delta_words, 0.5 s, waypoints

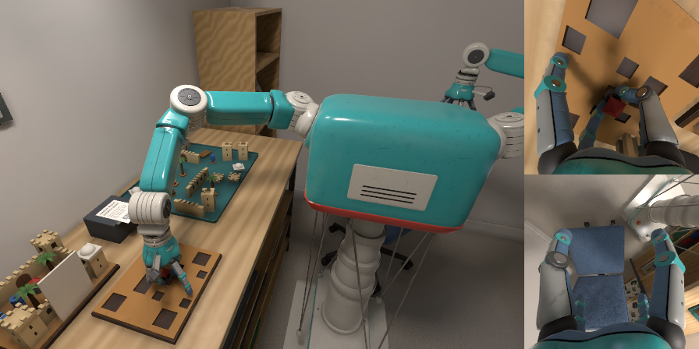R 679 371 956, 0 100 0, -96 0 27, 126, tips 0 -73 123, 72 0 123, 0 72 123, -72 0 123. L -229 597 451, 0 100 -4, -55 -3 -83, 15, tips 0 16 123, 76 0 122, 0 -13 121, -75 0 122. Base. Camera 632, 1 54 84, 100 -1 0

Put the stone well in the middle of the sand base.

R right 0 L up 8 away 1 tipaway 0 close 15t500488494i500500500m500510496r500500500 B500500500
